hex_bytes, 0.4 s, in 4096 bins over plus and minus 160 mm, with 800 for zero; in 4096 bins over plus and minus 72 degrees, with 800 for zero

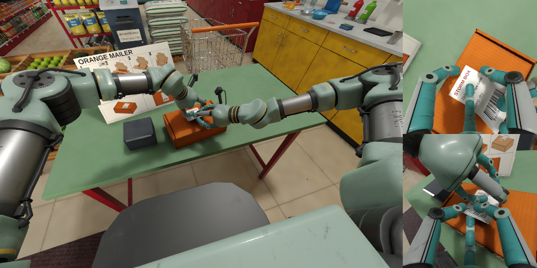R -12 425 448, -80 43 42, 60 66 46, 16, tips 0 -16 147, 14 8 146, -14 9 147. L -30 447 524, 30 85 44, 95 -27 -14, 40, tips 0 30 147, 26 -15 147, -21 -12 145. Base. Camera 548, 0 77 64, 100 0 0

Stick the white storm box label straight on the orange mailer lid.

802805802800800800E2D800800800800800800800800800803801806800800800AB48008008008008008007D37E4809800800800
